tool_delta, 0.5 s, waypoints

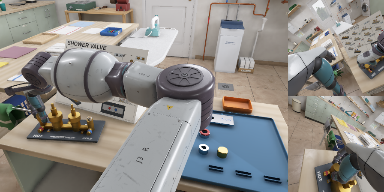R -397 480 666, 0 100 0, -64 0 77, 26, tips 21 32 153, 35 79 155, 9 77 154. L -562 233 646, 0 100 0, -22 0 -98, 119, tips 21 14 152, 30 -130 154, 6 -130 154. Camera 547, 0 51 86, 100 1 0

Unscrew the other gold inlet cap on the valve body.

R500498500501500591506t501500500i499505500m500505499 L499500500
